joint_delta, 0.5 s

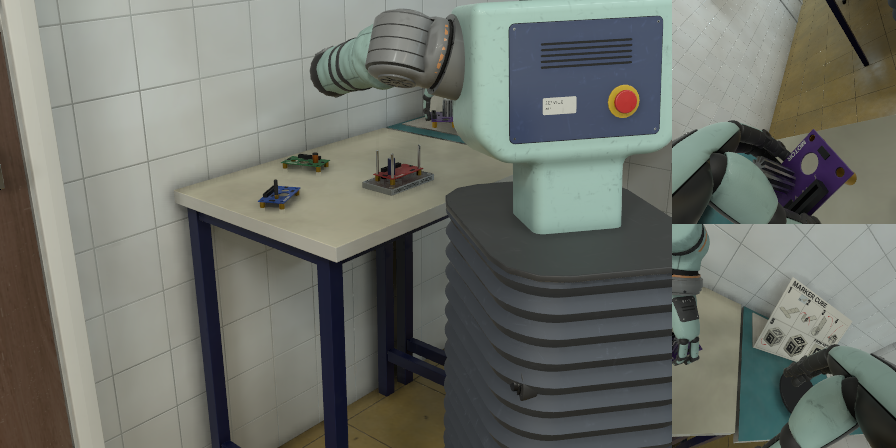R joints 119 67 -80 120 -126 98 -129, 466 -116 342, 0 0 -100, 100 0 0, 81, tips 13 -10 103, 18 89 104, 3 90 105. L joints 75 32 -49 66 126 -94 -32, 558 40 128, 1 0 -100, 20 98 0, 53, tips 12 -7 105, 20 -72 105, 5 -73 106. Torso joints 233. Base. Camera -1173 511 563, 93 -12 -36, -14 -99 -3

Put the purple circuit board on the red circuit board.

L483581480533737226330485t500496500i500502500m500502500 B500500500
